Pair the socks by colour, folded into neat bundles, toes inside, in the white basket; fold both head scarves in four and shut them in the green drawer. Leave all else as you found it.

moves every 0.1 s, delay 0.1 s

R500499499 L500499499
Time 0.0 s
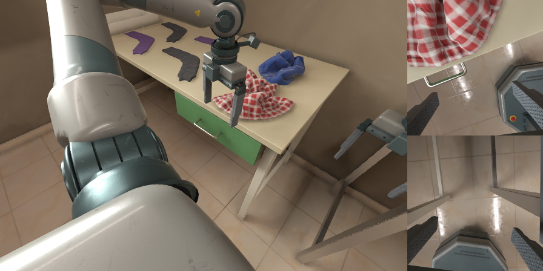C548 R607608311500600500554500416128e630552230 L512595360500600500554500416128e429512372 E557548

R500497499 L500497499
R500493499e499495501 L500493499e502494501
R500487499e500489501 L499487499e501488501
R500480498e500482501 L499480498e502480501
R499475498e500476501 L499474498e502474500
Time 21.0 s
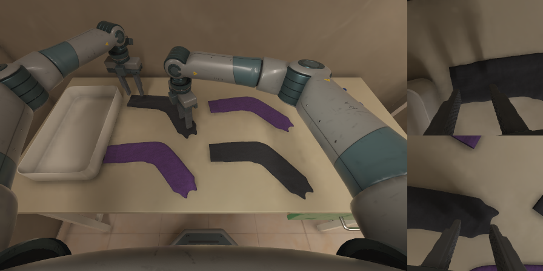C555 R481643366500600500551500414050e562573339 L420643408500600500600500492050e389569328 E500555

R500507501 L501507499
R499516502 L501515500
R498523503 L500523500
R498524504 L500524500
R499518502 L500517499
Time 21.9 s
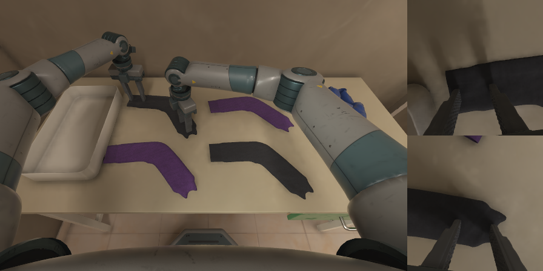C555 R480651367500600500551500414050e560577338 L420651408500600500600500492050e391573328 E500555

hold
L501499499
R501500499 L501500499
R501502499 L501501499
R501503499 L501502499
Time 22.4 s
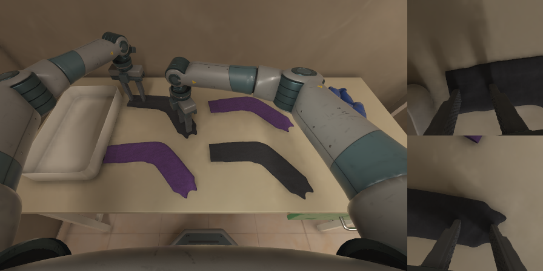C555 R480652367500600500551500414050e560577338 L420652408500600500600500492050e391573328 E500555

R501503499 L501503498
R500503499 L501503498
R500503499 L501503498
R500503499 L501503499
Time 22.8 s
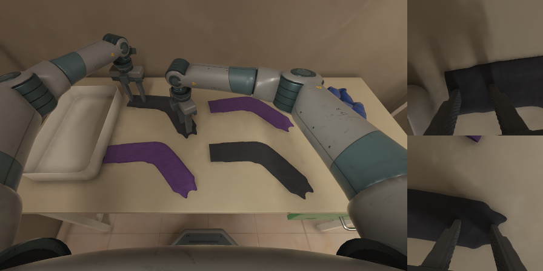C555 R480653367500600500551500414050e560578338 L420653408500600500600500492050e391573328 E500555

R501503499 L501503499
R501503499 L501503499
hold
R501501499
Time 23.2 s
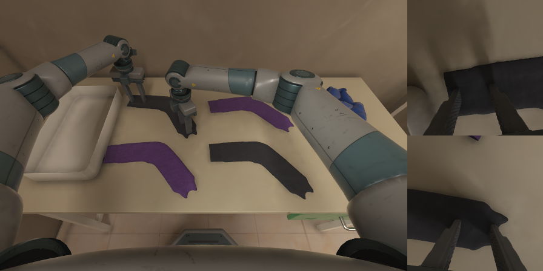C555 R480654367500600500551500414050e560579338 L420654408500600500600500492050e392574328 E500555

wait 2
R501500499 L501500499
R501501499 L501501499
R501502499
R501502499 L501501498
R501502499
L501502499
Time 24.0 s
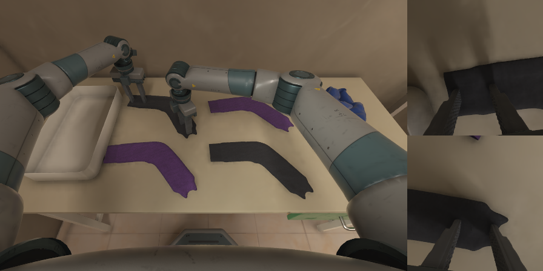C555 R480655367500600500551500414050e560579338 L420655408500600500600500492050e392574328 E500555

R501502500500500499490 L501502499500500500490
R500502501500500499490 L503502498500500500490
R499502502500500500490 L504502498500500500494
R499502503 L505502498
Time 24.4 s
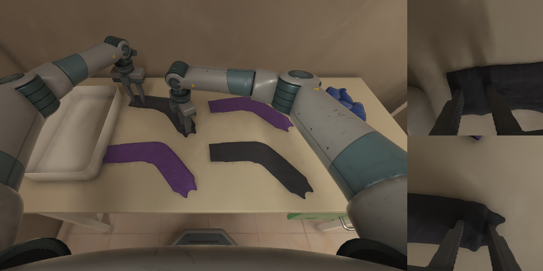C555 R479655368500600500551500414035e559579338 L420655409500600500600500492039e392575328 E500555

R499502503500500500491 L505502498500500500492
R499502503 L506502498
R499502503500500500494 L506502498500500500493
R498502503 L506502498
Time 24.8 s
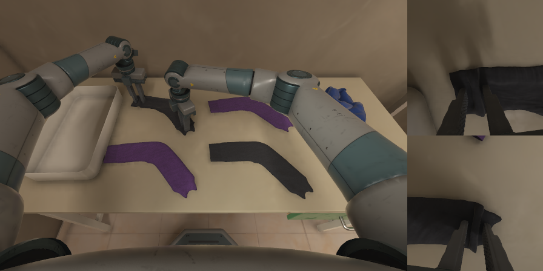C555 R479655369500600500551500414026e558579338 L421655408500600500600500492027e392575329 E500555

R498502503500500500492 L506502498500500500493
R498502503 L506502498
R499502503500500500496 L506502498500500500495
R499502504 L506502498
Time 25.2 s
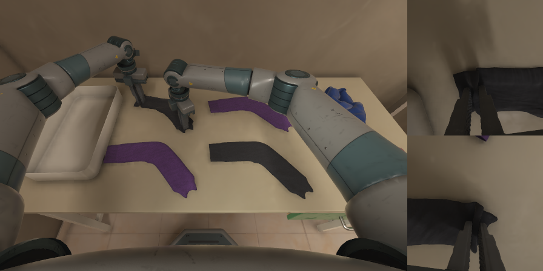C555 R478655370500600500551500414007e557579338 L423655408500600501600500492007e393575329 E500555

R499502504500500500495 L506502498500500500495
R498502504 L506502498
hold
hold
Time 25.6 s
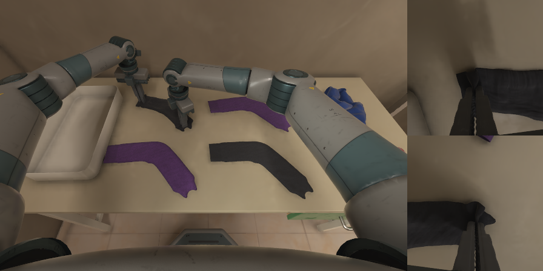C555 R477655372500600500551500414003e555579338 L424655408500600501600500492004e393575329 E500555

hold
L502502499
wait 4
R501494500 L501494498
R501486500 L501487498499500500500
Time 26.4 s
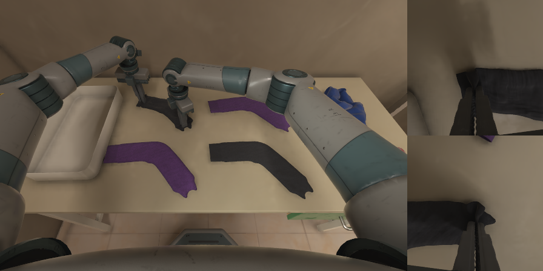C555 R477655372500600500551500414003e555579338 L425655408500600501600500492004e394575329 E500555

R501478500 L501479499
R502473498 L502474498499499500500
R511470492 L510470492
R520470486 L519469485500499500500
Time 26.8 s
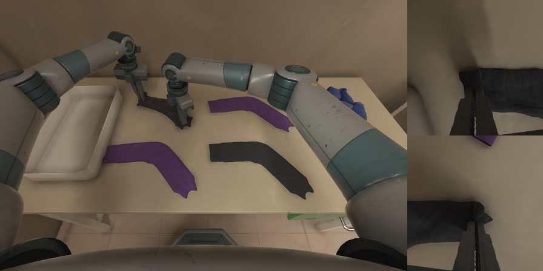C555 R477651372500600500551500414003e556575338 L425651407500600500600500492004e393572329 E500555

R528469482 L527468480500499500500
R531468480499499500500 L531467478
R532468479 L531468477
R533470479499498500500 L531470476499499500500
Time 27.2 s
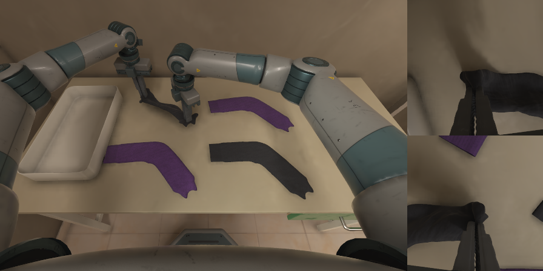C555 R484640367500600501551501414003e565571339 L432640403500600500600500493004e390568328 E500555

R536478479 L534478476499498499500
R540488478 L538487476
R543495478499499499500 L541495475500498500500
R544498478499498499500 L542498475
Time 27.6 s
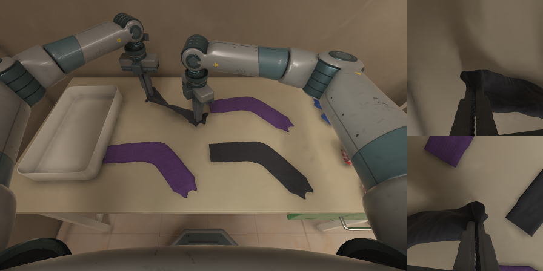C555 R495632361500600501553501415003e578567339 L442633396500600500600500495004e389566329 E500555

R544499477 L542499474500498500500
R544500477500498500500 L542499474
R544500477 L542499474
R544500477500498500500 L542498475500499500500
